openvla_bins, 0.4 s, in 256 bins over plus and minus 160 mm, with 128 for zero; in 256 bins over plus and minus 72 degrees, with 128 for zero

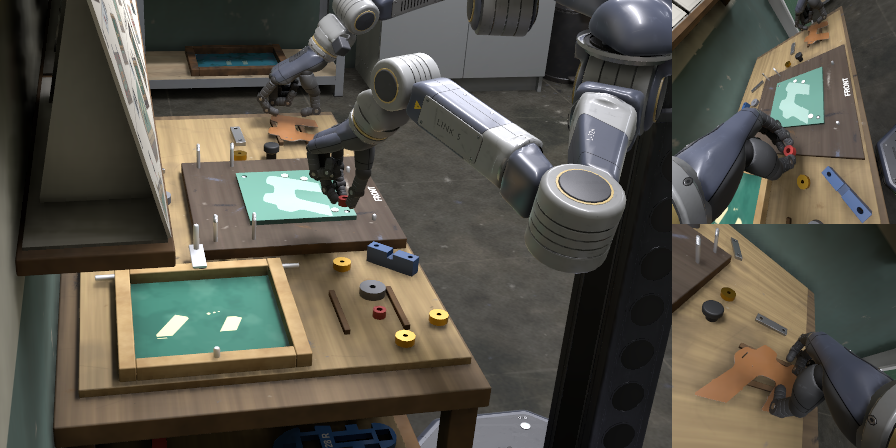R -88 -200 1897, -5 89 45, -100 -3 -5, 25, tips 16 19 106, 16 74 108, 7 44 75, -9 40 66, -22 39 59. L 10 -41 1438, -6 89 46, 67 37 -64, 11, tips 16 -32 124, 24 -59 126, 6 -56 125, -10 -41 60, -21 -40 54. Base. Camera 727, 5 -89 -46

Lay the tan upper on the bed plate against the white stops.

125 131 124 128 128 128 66 128 128 128 128 128 128 128 128 128 128 128 128 128 128 128 128 128 128 128 128 128 0 128 128 128 128 128 128 128 128 128 128 128 128 128 128 128 128 128 128
